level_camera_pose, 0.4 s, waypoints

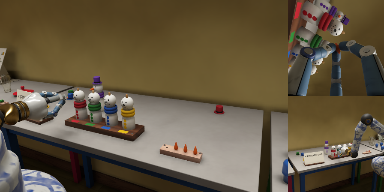R -309 257 771, 46 10 88, 4 -100 9, 5, tips 0 -8 146, 13 7 145, -7 5 146. Base. Camera 392, -1 31 95, 100 4 0
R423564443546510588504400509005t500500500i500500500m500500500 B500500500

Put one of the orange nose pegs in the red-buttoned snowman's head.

R423568450547500588499400500000t500511494i485490491m514494492 B499500500
